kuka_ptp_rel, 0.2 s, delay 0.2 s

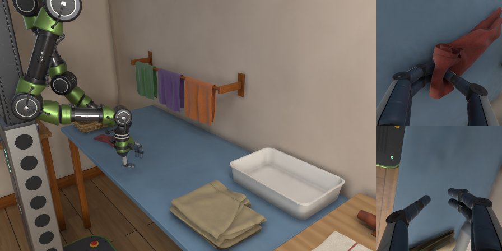R joints 16 -33 113 -6 -87 -38, 282 -244 121, 48 20 -85, 78 34 52, 34, tips 0 -26 146, 12 25 146, -12 25 146. L joints -37 7 49 -60 -92 -51, 402 171 20, 13 43 -89, 26 85 45, 14, tips 0 16 144, 12 -14 145, -12 -15 145. Torso joints 837. Base. Camera -290 -1441 811, 54 75 -38, 80 -59 -3

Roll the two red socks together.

R: GRIP(34.1)
L: PTP_REL {A1 -0.01, A2 -0.10, A3 0.26, A4 0.01, A5 -0.08, A6 -0.14}
L: GRIP(0.0)
L: SET_thumb({thumb_x 0.0, thumb_y -13.3, thumb_z -8.2})
L: SET_index({index_x 0.0, index_y 11.0, index_z -5.6})
L: SET_middle({middle_x 0.0, middle_y 11.1, middle_z -5.3})
